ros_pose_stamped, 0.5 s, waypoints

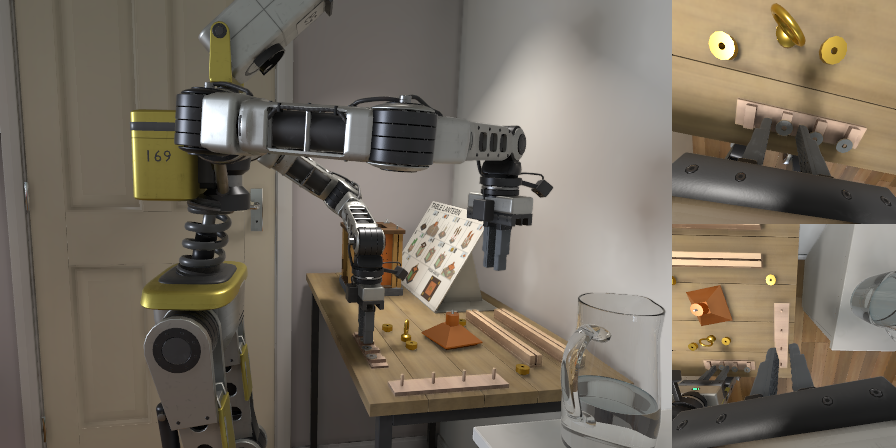R 535 -137 1015, 0 0 -100, 38 -92 0, 16. L 327 45 808, 0 0 -100, 15 -99 0, 33. Base. Camera 219 -959 1199, 4 99 -14, 100 -4 2
right_pose: {position: {x: 0.5354, y: -0.1375, z: 1.0153}, orientation: {x: -0.981, y: -0.196, z: 0.000, w: 0.002}}
right_gripper: {position: 0.0157}
left_pose: {position: {x: 0.3271, y: 0.0454, z: 0.8082}, orientation: {x: -0.997, y: -0.076, z: 0.002, w: 0.001}}
left_gripper: {position: 0.0332}
base: {forward: 0.0000, left: 0.0000, turn_left: 0.000}

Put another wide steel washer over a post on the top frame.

right_pose: {position: {x: 0.5353, y: -0.1375, z: 1.0152}, orientation: {x: -0.981, y: -0.196, z: 0.000, w: 0.002}}
left_pose: {position: {x: 0.3268, y: 0.0445, z: 0.8039}, orientation: {x: -0.997, y: -0.075, z: 0.002, w: 0.001}}
left_gripper: {position: 0.0152}
